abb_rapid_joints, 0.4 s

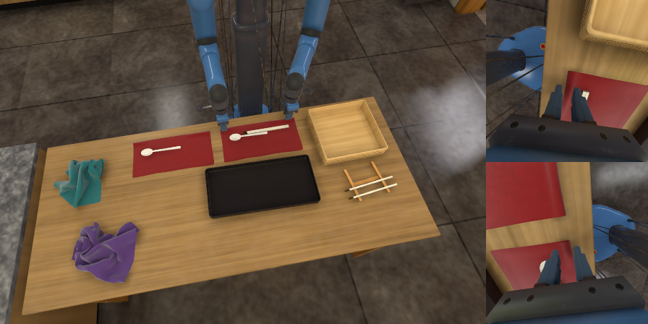R joints -1 -23 121 0 -98 -89, 293 -211 40, 0 0 -100, -100 0 0, 28. L joints -29 -18 117 0 -99 -61, 291 97 37, -1 -1 -100, 100 -1 -1, 21. Torso joints 759. Base. Camera 1021 -232 1121, -44 6 -90, 18 98 -2
T_ROB_R: MoveAbsJ [-1.3,-22.8,121.2,0.0,-98.4,-88.9], vmax, fine, tool0;
T_ROB_R: g_MoveTo 27.8;
T_ROB_L: MoveAbsJ [-29.0,-17.9,117.1,0.4,-99.4,-61.3], vmax, fine, tool0;
T_ROB_L: g_MoveTo 21.1;
Set_torso [758.6];
Set_base [0.0,0.0,0.0];

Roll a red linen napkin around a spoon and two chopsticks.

T_ROB_R: MoveAbsJ [-1.6,-24.1,121.6,0.1,-97.4,-88.5], vmax, fine, tool0;
T_ROB_L: MoveAbsJ [-27.9,-19.3,118.1,0.2,-99.0,-62.4], vmax, fine, tool0;
Set_base [-0.1,-0.2,0.0];
